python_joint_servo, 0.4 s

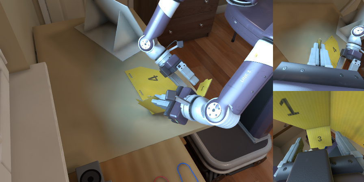R joints -8 61 26 62 -127 -75 135, 416 33 83, -48 71 -51, 2 -58 -82, 94. L joints 15 48 28 64 -105 -62 -108, 602 141 176, 34 -79 -51, -73 -56 39, 6. Torso joints 705. Base. Camera 836 564 729, -25 -64 -73, -93 36 0
right.servo_j([-0.134, 1.072, 0.457, 1.088, -2.219, -1.314, 2.363])
right.gripper.move(0.094)
left.servo_j([0.269, 0.845, 0.483, 1.124, -1.835, -1.084, -1.885])
left.gripper.move(0.006)
torso.move(0.705)
base.move(0.000, 0.000, 0.000)

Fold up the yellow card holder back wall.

right.servo_j([-0.101, 1.063, 0.442, 1.084, -2.242, -1.344, 2.376])
left.servo_j([0.268, 0.844, 0.482, 1.124, -1.840, -1.083, -1.882])
left.gripper.move(0.000)
